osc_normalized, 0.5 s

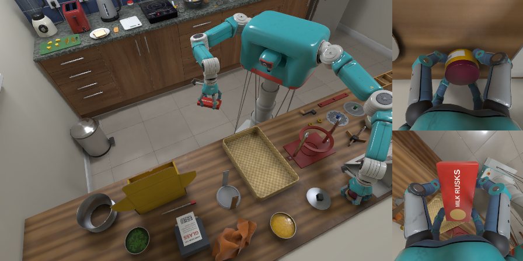R 550 -91 1066, 8 4 -100, -91 41 -6, 77, tips 0 -44 123, 45 0 123, 0 46 123, -43 0 123. L 472 682 879, 8 19 -98, -93 -33 -14, 51, tips 0 43 123, 31 0 123, 0 -21 121, -29 0 123. Base. Camera 1156 420 1870, -42 -44 -80, -66 75 -6

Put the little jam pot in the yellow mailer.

[-0.015, -0.027, -0.008, 0.000, 0.002, -0.069, 0.01, 0.000, 0.000, 0.000, 0.000, -0.006, 0.005, 0.006, 0.007, 0.000, 0.001, 0.000, 0.007, 0.000, -0.013, 0.049, 0.000, 0.000, 0.000, 0.42, 0.000, 0.000, 0.000, 0.000, 0.000, 0.000, 0.000, 0.000, 0.000, 0.000, 0.000, 0.000, 0.000, 0.000, 0.000]
